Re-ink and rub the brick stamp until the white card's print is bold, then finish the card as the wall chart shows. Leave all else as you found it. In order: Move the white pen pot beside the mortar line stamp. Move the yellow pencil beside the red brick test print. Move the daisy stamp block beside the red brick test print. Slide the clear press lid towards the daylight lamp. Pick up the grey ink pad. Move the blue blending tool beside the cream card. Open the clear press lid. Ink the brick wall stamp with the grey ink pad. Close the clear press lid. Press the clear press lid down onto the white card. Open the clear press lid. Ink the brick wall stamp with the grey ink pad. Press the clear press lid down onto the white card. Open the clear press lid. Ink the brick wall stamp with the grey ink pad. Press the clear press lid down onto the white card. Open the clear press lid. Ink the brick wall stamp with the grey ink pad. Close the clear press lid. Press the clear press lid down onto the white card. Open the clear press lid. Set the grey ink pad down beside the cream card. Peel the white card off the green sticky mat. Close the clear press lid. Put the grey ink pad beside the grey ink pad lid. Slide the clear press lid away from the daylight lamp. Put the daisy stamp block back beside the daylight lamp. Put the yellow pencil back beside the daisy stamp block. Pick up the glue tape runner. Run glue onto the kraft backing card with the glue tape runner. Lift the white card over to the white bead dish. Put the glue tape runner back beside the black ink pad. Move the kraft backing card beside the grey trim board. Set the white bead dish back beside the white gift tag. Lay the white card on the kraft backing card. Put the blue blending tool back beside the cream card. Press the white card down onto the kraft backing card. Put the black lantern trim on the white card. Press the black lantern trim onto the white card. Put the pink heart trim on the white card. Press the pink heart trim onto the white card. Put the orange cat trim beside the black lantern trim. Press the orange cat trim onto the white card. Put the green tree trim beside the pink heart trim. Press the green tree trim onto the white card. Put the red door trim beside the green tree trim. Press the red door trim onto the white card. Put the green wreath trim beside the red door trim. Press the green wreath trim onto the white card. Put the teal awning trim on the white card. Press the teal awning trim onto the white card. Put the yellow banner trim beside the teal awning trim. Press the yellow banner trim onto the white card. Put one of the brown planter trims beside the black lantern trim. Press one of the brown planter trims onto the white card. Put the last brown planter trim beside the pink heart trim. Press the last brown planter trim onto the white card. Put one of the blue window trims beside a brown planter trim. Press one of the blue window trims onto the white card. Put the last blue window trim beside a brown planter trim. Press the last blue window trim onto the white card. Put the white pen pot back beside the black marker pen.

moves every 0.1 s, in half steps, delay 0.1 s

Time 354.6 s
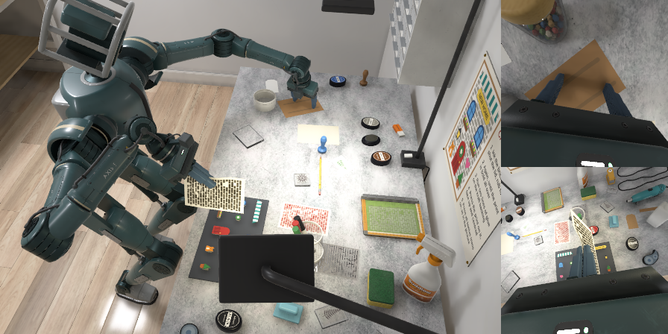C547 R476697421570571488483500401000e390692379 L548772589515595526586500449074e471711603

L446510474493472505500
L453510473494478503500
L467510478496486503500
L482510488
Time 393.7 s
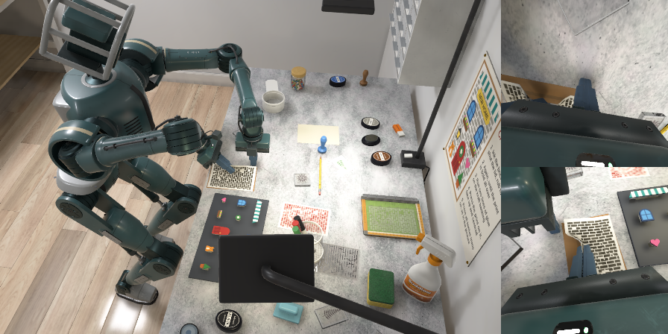C547 R482768497569570482486489402000e455683448 L498772508501600505600500490000e479711577

L498504490
L498504490
L498504490
L499504493
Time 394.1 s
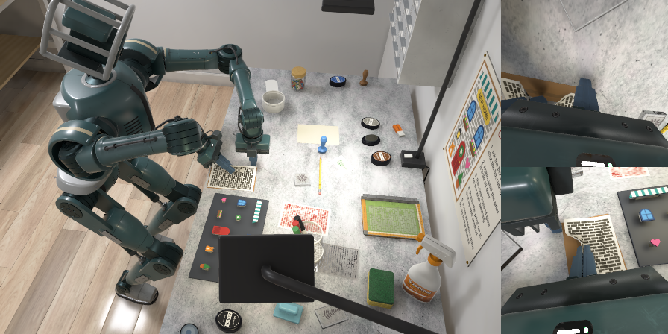C547 R482768497569570482486489402000e455683448 L498772506501600505599500490000e479711575

L498504495
hold
hold
hold
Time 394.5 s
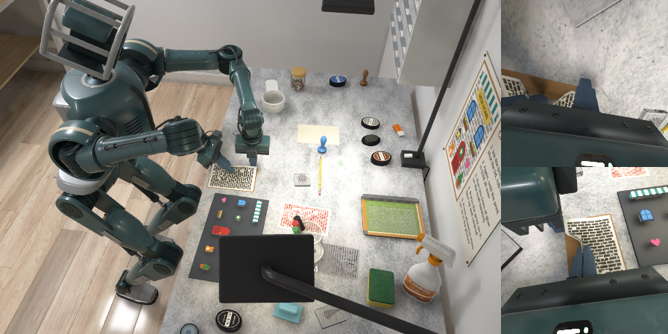C547 R482768497569570482486489402000e455683448 L498772505501600505599500490000e479711575

hold
hold
R502510501510500498500 L504500502500504500500
R502516501517500498500 L505496503499508502500
